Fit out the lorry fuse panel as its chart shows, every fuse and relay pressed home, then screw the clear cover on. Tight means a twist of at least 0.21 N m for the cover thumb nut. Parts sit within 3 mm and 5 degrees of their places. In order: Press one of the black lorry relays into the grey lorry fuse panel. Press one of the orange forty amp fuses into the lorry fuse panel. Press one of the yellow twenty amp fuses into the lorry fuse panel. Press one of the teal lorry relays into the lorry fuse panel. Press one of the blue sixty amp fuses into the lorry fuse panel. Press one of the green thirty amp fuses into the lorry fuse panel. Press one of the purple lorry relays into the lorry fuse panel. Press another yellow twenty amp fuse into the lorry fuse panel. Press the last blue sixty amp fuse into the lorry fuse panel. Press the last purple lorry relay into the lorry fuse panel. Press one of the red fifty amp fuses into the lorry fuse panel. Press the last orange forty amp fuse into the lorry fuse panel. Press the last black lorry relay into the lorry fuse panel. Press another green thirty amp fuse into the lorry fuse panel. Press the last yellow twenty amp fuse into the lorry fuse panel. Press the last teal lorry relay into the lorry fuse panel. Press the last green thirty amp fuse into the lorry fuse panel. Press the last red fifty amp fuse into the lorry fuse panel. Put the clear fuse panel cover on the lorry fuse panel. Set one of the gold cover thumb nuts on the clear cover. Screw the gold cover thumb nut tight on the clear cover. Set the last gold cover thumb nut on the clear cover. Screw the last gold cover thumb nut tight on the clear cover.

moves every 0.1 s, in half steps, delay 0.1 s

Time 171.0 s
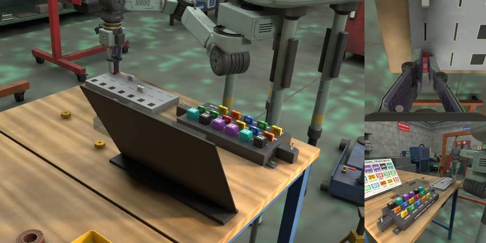C528 R444645624500600500437500423008e506601688

R522428482e505464487
R545432462e507460487
R565452444e509464489
R576478437e505476491
R580494434e489498493
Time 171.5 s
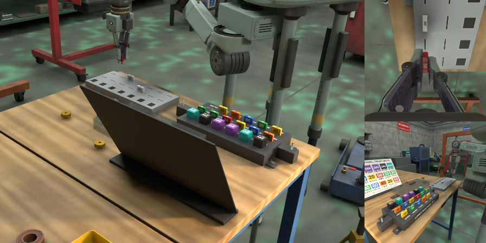C528 R455629614499600501436500423008e508590684

R580502432e479508492
R582502430e477500486
R584502430e462504479
R582502430e461496473
R582502430e454494464
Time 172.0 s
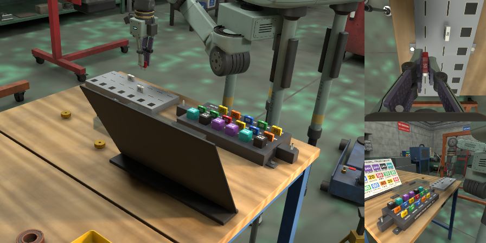C528 R478628596499600501437500423008e500590679

R582500430e450490456
R584502430e455478448
R582502430e444484435
R582500430e428496420
R582502430e427496406
